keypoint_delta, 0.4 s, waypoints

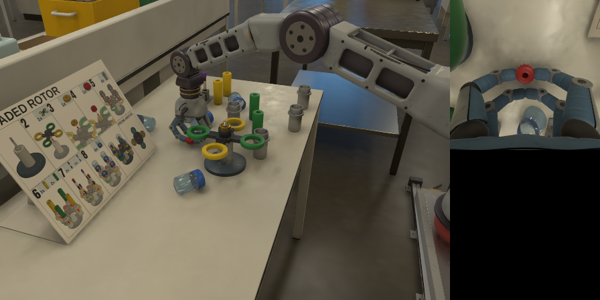R -100 588 1021, 0 100 1, -95 0 30, 21, tips 18 -18 131, 18 19 131, -18 6 130, -18 -6 130. Base. Camera 601, 0 52 85, 100 0 0

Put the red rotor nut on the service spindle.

R517400482485501515511501483t500505498i500494497m500494497r500506497 B500500500
